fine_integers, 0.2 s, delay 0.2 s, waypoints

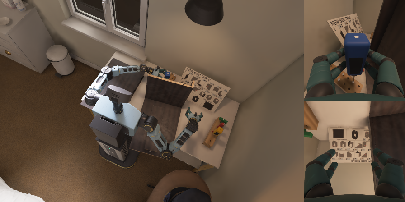R 329 -510 1017, 77 0 -64, 0 100 0, 86, tips 18 -51 131, 19 51 131, -19 51 131, -19 -52 131. L 571 -183 960, 22 -94 -27, -97 -23 4, 34, tips 18 27 131, 19 -23 129, -19 -24 129, -19 27 132. Base. Camera -347 -316 2448, 40 10 -91, 40 -91 8
32937,-51019,101663,3,22682,2,8603,1817,-5135,13090,1857,5088,13137,-1857,5125,13106,-1857,-5152,13100,57052,-18287,95959,16161,-12333,11815,3413,1820,2714,13091,1857,-2320,12894,-1857,-2372,12924,-1857,2670,13186,0,0,0

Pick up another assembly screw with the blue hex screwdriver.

32954,-50974,101677,46,22713,-7,8639,1813,-5137,13087,1857,5109,13136,-1857,5099,13111,-1857,-5148,13097,57054,-18290,95680,16162,-12329,11820,2005,1843,-1437,10968,1957,2765,8396,-1757,2730,8524,-1757,-2920,8987,-22,-8,-2
